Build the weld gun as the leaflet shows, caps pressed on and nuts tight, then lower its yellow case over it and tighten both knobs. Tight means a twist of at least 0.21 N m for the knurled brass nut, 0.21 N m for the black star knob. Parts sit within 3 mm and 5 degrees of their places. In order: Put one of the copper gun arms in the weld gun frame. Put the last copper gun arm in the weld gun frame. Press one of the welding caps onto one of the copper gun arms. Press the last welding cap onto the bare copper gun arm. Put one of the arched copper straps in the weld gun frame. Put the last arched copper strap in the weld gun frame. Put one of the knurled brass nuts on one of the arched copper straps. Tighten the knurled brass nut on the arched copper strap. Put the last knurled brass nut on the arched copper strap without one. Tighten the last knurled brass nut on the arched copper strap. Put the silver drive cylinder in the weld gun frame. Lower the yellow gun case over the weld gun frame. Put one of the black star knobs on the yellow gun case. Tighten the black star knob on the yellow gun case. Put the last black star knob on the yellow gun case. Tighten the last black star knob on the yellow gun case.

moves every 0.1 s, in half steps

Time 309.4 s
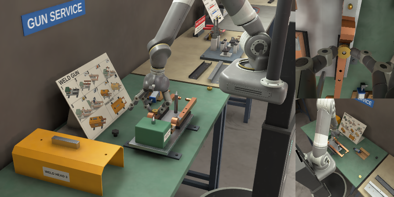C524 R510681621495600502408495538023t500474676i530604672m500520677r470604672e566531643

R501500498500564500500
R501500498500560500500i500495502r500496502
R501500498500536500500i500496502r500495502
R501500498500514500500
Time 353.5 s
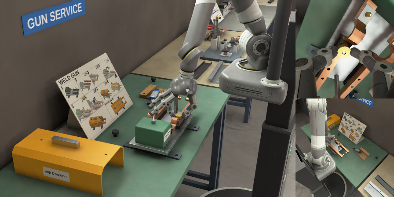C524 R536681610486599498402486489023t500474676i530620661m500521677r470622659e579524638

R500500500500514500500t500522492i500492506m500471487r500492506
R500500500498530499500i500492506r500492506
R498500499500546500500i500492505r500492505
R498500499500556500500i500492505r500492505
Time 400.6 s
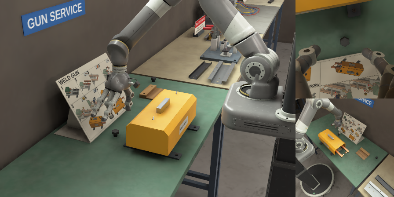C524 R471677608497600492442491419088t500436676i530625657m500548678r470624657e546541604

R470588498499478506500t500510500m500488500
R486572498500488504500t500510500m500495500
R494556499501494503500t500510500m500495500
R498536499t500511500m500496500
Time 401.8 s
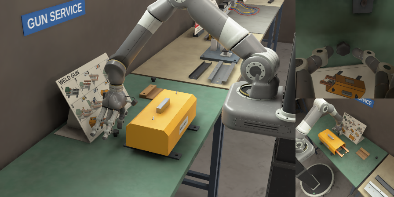C524 R466698608495599491452490413033t500466675i530621660m500523676r470618662e535555609

R501524503500502500500i500503497
R502512501
hold
Rm500502500
Rr500502498
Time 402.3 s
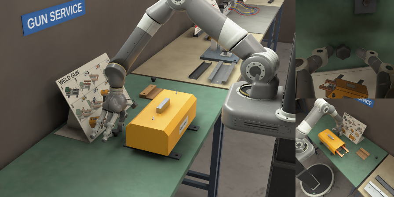C524 R466701608495599491451490413047t500464676i530624657m500534678r470624658e534557610

hold
Rt500508500m500491500r500501499
Rt500512500m500487500
Rt500512500m500487500
Rt500503500m500496499
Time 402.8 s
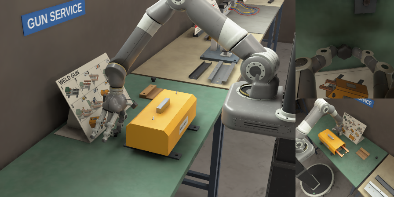C524 R466701608495599491451490413030t500472676i530624657m500525679r470623659e534557610

Rt500508497i500496503m500487495r500499501
Rt500515494i500493506m500475489r500496504
Rt500521492i500492506m500469486r500492506
Ri500492506r500491507
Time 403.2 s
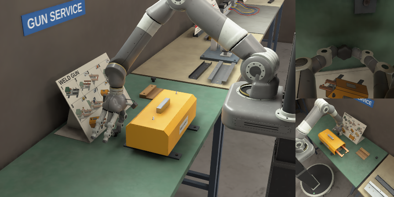C524 R466701608495599491451490413026t500473675i530617663m500523677r470617664e534557610

Rt500521492i500492506m500469487r500492506
Ri500492505r500492505
Ri500492505r500492505
Ri500492505r500492505
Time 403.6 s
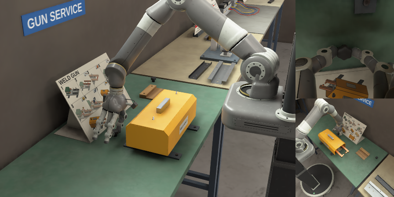C524 R466701608495599491451490413026t500473675i530608669m500523677r470607670e534557610

R500496500i500492505r500492505
R500492500i500492505r500493504
R500484500i500491504
R500472500
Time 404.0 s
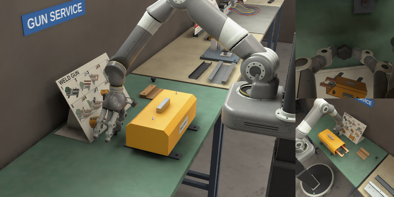C524 R466698608495599491451490413026t500473675i530598675m500523677r470600674e535556609

R500472500i500495502r500498501
R500484500
R500498500
hold
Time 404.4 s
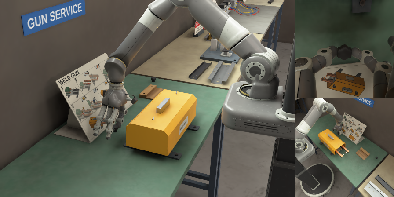C524 R466695608495599491451490413026t500473675i530595676m500523677r470599675e536553609

hold
R506466496
R512432492500502500500
R530408481500508500500
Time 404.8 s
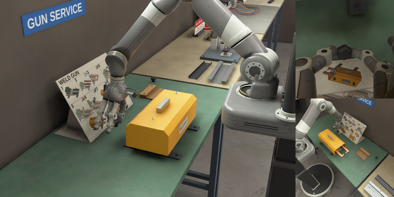C524 R468686607494599491450490414026t500473675i530595676m500523677r470599675e540548607

R549400469501512498500
R561398461502516496500
R568402456502518496500
R575410450499518497500
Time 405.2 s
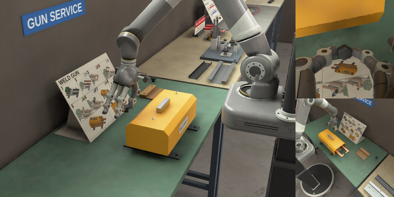C524 R482664598494600493440491421026t500473675i530595676m500523677r470599675e557531597

R582422444499520497500
R591442442500524496500
R592466440500524496500
R581496446500520496500
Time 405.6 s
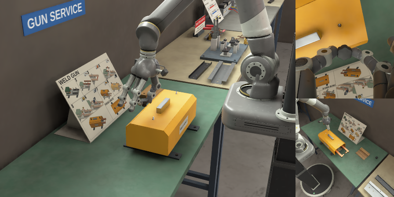C524 R501653585494600494427491432026t500473675i530595676m500523677r470599675e578519584

R564520458500516496500
R537536477499510497500
R515540491
R503526499
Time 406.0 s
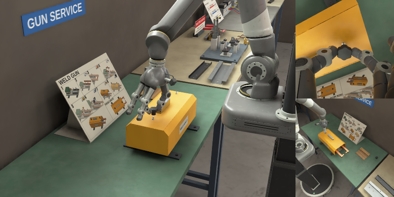C524 R508660581495600495423492437026t500473675i530595676m500523677r470599675e580518581

hold
hold
hold
R501502498505500498500
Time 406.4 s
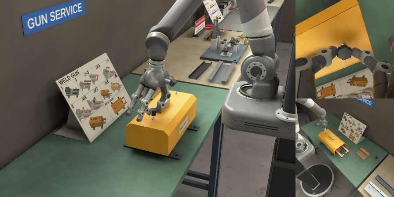C524 R508660581495600495423493437026t500473675i530595676m500523677r470599675e579519582

R501504498508500497500
hold
R500502500502500501500
hold
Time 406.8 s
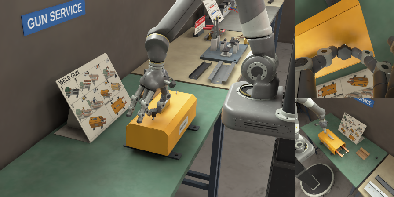C524 R508661581496600498423495437026t500473675i530595676m500523677r470599675e578519581

hold
R500500500
R499502502
R499504502
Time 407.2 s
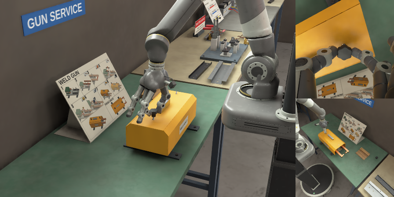C524 R508662581496600498423495437026t500473675i530595676m500523677r470599675e578519581

R500506500
R500506500m500470488r500498500
R500506500
R500508500
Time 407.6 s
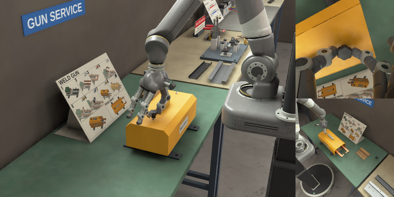C524 R508663581496600498423495437026t500474675i530595676m500523678r470596675e577519582

R500508500r500498501
R500508500
R502506501
hold
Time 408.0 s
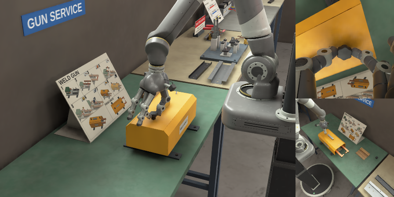C524 R508664581495600498423495437026t500474675i530595676m500523677r470595676e575520582

hold
Rt500511496m500484495
Rt500500501m500499500
Rt500498500m500501500
R500504500t500497500m500502500
Rt500496500m500503500
Rt500492500i500509496m500508500r500509496
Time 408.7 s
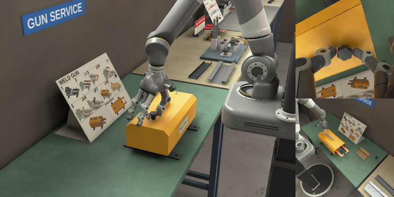C524 R508665581496600498423495437031t500471676i530595676m500526678r470595676e575520582

Rt500484500i500519490m500517500r500519490
Rt500478500i500520489m500523500r500523486
Rt500473500i500517488m500527500r500519487
Rt500477500i500512490m500522500r500510492
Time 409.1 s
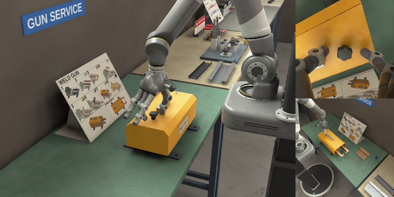C524 R508665581496600498423495437074t500451676i530615665m500548678r470617664e575520582

Ri500509492r500507494
Rr500504496
Rr500504497
Ri500502499
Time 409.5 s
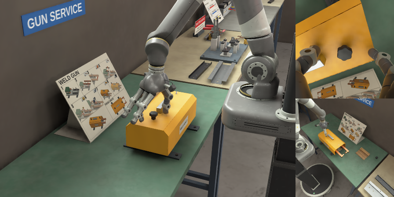C524 R508665581496600498423495437102t500436676i530623658m500561678r470623658e575520582

Rm500501500
hold
R493498495501502498500
R478498486502504496500
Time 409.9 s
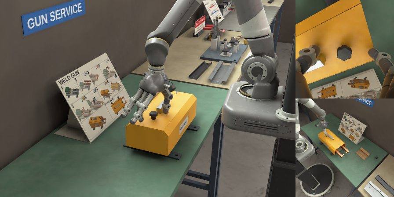C524 R508665580496600498422496437103t500436676i530625657m500562678r470625657e574520582

R468498477502504495500
R466498474502506495500
R474498469502504496500
R487498461
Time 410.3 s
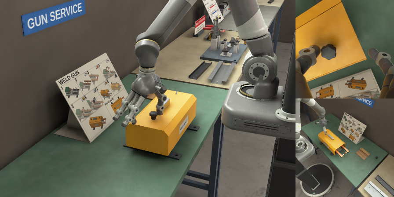C524 R501664575500600500420500440103t500435676i530625657m500562678r470625657e568522581

R490498458
R483500460
R473500468t500506500
R462498481t500508501
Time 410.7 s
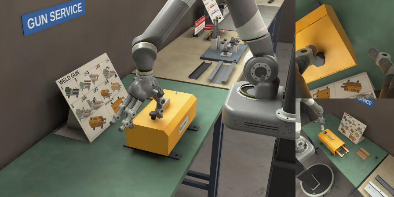C524 R499664567501600500419501441110t500429675i530625657m500562678r470625657e565524579

R457500498499498502500t500510501
R456500516t500509501
R464500532t500506500
R478502540
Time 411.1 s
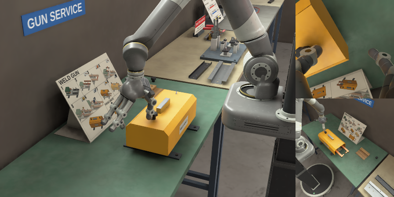C524 R492664566500600500419500442099t500440676i530625657m500562678r470625657e560526580

R497500542t500498500
R513500539t500495500
R526502531t500492500
R538502523t500489500
